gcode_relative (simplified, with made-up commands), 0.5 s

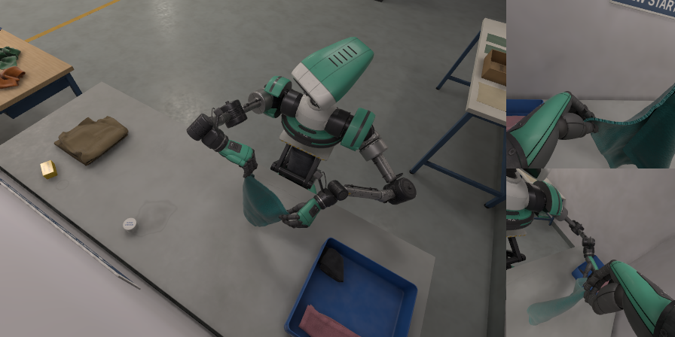R 536 -78 433, -3 18 -98, -32 93 18, 0, tips 17 44 122, 21 58 126, 5 53 123, -12 51 122, -27 54 110. L 543 99 257, 24 -71 -67, -97 -15 -19, 0, tips 15 -41 126, 20 -55 127, 2 -50 127, -13 -47 121, -28 -49 110. Base. Camera 978 168 1161, -51 -25 -82, -50 86 5

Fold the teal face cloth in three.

T1 G91 G1 X3.0 Y-14.4 Z-17.7 A-1.5 B-0.3 C2.8 S0.0
T2 G91 G1 X6.1 Y10.7 Z15.8 A12.9 B-0.9 C-1.4 S0.0
